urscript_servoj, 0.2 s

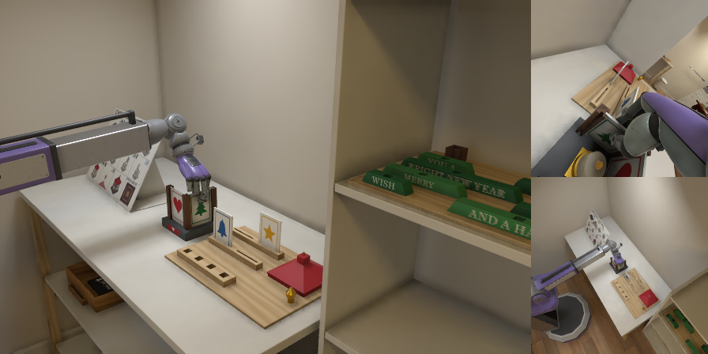R joints -17 93 242 -36 -93 88, 785 115 915, -1 1 -100, 29 -96 -1, 1, tips 16 39 122, 24 55 121, 7 54 122, -8 29 64, -17 31 57. Torso joints 578. Base. Camera 371 -1199 1494, 41 84 -35, 90 -43 1
servoj([-0.3003, 1.6254, 0.242, -0.6337, -1.6201, 1.5381])
rq_move(253)
set_thumb([0.016, 0.039, 0.122])
set_index([0.024, 0.055, 0.121])
set_middle([0.007, 0.054, 0.122])
set_ring([-0.008, 0.029, 0.064])
set_little([-0.017, 0.031, 0.057])
set_torso([0.578])
set_base([0.000, 0.000, 0.0000])

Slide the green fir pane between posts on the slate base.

servoj([-0.3004, 1.6242, 0.242, -0.6334, -1.6203, 1.5380])
rq_move(249)
set_thumb([0.016, 0.038, 0.122])
set_middle([0.008, 0.056, 0.122])
set_ring([-0.009, 0.029, 0.064])
set_little([-0.016, 0.031, 0.058])
set_base([0.000, 0.000, -0.0001])
